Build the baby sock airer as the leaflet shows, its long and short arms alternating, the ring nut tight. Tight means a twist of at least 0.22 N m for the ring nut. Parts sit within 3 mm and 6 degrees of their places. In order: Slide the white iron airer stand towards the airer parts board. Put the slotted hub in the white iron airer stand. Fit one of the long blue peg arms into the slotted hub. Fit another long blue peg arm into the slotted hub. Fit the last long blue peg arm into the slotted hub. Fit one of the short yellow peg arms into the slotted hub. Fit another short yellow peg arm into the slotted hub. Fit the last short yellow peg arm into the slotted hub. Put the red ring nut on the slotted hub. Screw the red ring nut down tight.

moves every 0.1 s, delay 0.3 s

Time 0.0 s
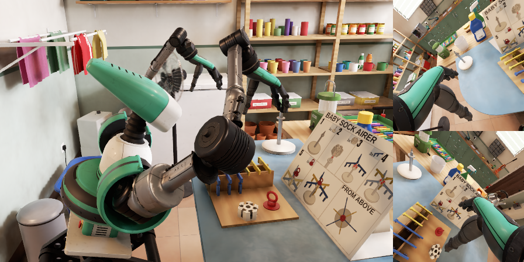C521 R547568472500600500596500527096t515488623i521606624m504606625r487607622l472604602e512563393 L506570557501600500404501472096t515512623i521394624m504394625r487393622l472396602e434579590

hold
R499498500 L499498500
R498493500e502497501 L498494500e503498500
R498487499e502493502 L498488499500500499500e505494501
R498482499500500499500e500487501 L498482499e504488500
R497480499e498483500 L497479499e502483499
R498476500e497479501 L498476499e501479498
R499472500e496476502 L499473499e501476497
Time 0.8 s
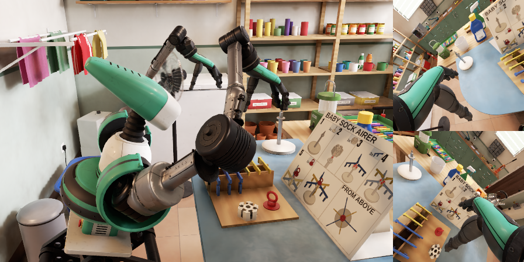C521 R547565472501600500596499527096t515488623i521606624m504606625r487607622l472604602e512562394 L505567557501600500404501472096t515512623i521394624m504394625r487393622l472396602e435578590

R500471500e495475503 L500471500e502475497
R500473500e494476501 L500473500e500476497
R500476500e495477500 L500476500e499478497
R500477500e495478500 L500477500e498478497
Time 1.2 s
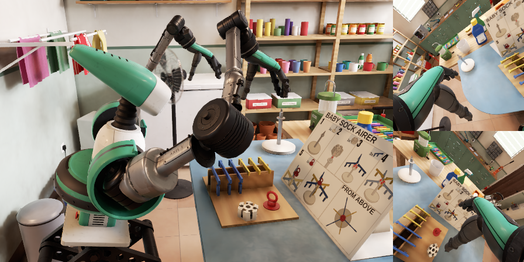C521 R546555472501600500596499527096t515488623i521606624m504606625r487607622l472604602e511554394 L504557556501600500404501472096t515512623i521394624m504394625r487393622l472396602e436570589

R500478500e495478499 L500478500e497478498
R500478500e495478499 L500478500e497478498
R500476500e494476500 L500476499e499477497
R500477500e494477500 L500476499e499478497
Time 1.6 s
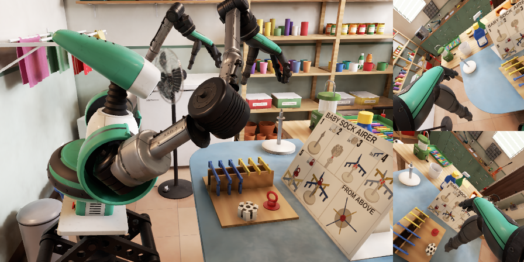C521 R546545472501600500596499527096t515488623i521606624m504606625r487607622l472604602e509544395 L504547556501600500404501472096t515512623i521394624m504394625r487393622l472396602e436560587

R500479500e495479500 L500479500e498480498
R501479500e496479500 L501479500e498480498
R501477500e495478500 L501477500e499479497
R500478500e496478500 L500478500e499480498
